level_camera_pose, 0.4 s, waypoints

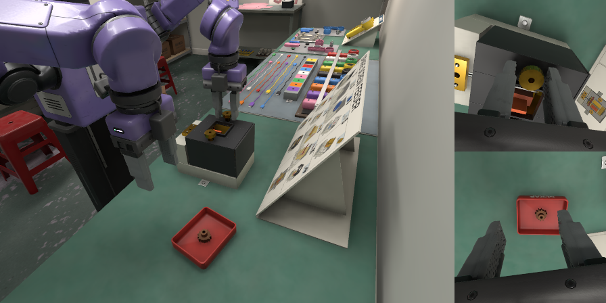R -134 281 333, 0 100 0, 43 0 90, 60. L -16 311 583, 0 100 0, 95 0 -32, 33. Base. Camera 1244, -3 60 80, 100 5 0
R466570333500600500543500590060 L496578396500600500595500468033 B500500500

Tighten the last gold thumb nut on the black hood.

L496577396500600500568500573033
